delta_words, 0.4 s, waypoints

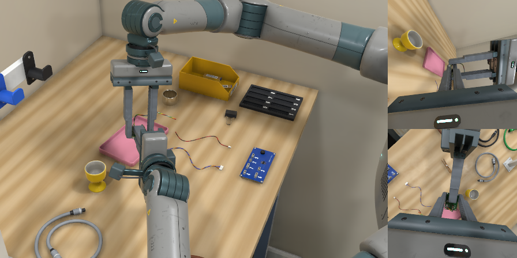R -96 744 901, -3 96 -26, -96 -10 -25, 39. L -97 748 899, -28 24 93, 4 -96 26, 6. Camera 886, 2 63 78, 100 -4 0

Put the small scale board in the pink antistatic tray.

R right 0 tipaway 0 close 10 L right 1 tipaway 0 open 16
